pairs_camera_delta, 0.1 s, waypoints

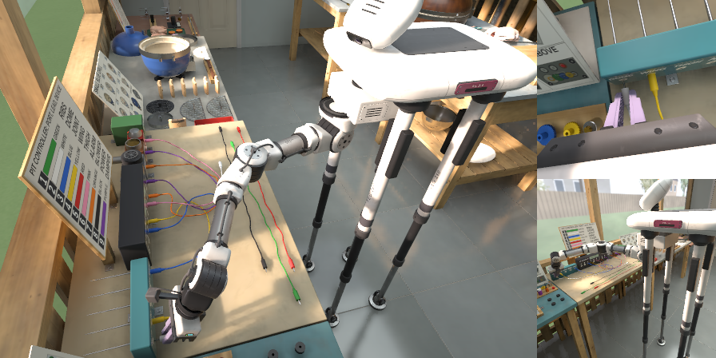R -238 369 808, -51 73 46, -30 -65 70, 11. Base. Camera 882, 5 -74 -67

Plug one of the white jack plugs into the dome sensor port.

position x=-13 y=+2 z=-4 rotation rx=-0.4 ry=-0.3 rz=-0.2 grip=-11 | base forward=+0 left=+0 turn_left=+0.0
